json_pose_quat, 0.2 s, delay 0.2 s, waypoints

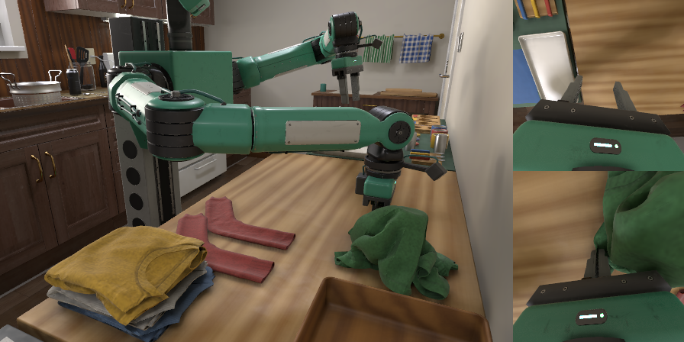R 714 -277 15, 0 1 -100, 0 -100 -1, 3. L 557 160 220, 17 0 -99, -25 -97 -4, 61. Base. Camera 778 -946 352, -42 85 -32, 90 44 -1
{"right": {"position": [0.714, -0.277, 0.015], "rotation": [0.003, -1.000, -0.001, 0.000], "gripper": 0.003}, "left": {"position": [0.557, 0.160, 0.220], "rotation": [0.011, -0.988, 0.129, -0.086], "gripper": 0.061}, "base": [0.000, 0.000, 0.000]}

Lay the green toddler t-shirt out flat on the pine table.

{"right": {"position": [0.714, -0.276, 0.016], "gripper": 0.001}, "left": {"position": [0.557, 0.161, 0.218]}}
